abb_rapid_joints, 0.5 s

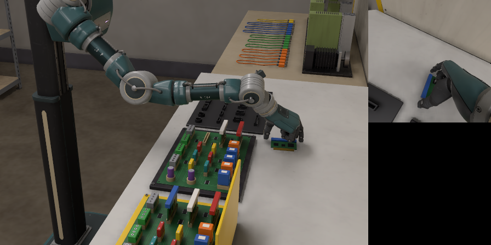R joints 49 11 -16 50 37 -59 3, 743 -113 20, -3 33 -94, 100 9 0, 61, tips 16 -5 124, 15 98 125, 7 44 74, -10 40 66, -22 40 58. Torso joints 770. Base. Camera 792 -1431 697, -24 87 -44, 96 26 0
MoveAbsJ [48.7,10.6,-16.2,50.3,37.0,-59.3,2.7], vmax, fine, tool0;
g_MoveTo 61.2;
Set_thumb [15.6,-5.5,124.1];
Set_index [15.1,98.0,125.3];
Set_middle [6.5,43.5,73.7];
Set_ring [-9.7,40.0,65.5];
Set_little [-21.8,39.9,58.2];
Set_torso [769.7];
Set_base [0.0,0.0,0.0];

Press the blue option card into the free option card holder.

MoveAbsJ [49.7,9.1,-26.3,55.0,18.3,-62.7,11.7], vmax, fine, tool0;
g_MoveTo 61.0;
Set_thumb [15.6,-5.4,124.2];
Set_middle [6.6,43.5,74.7];
Set_ring [-9.7,40.2,65.3];
Set_little [-20.9,38.9,59.5];
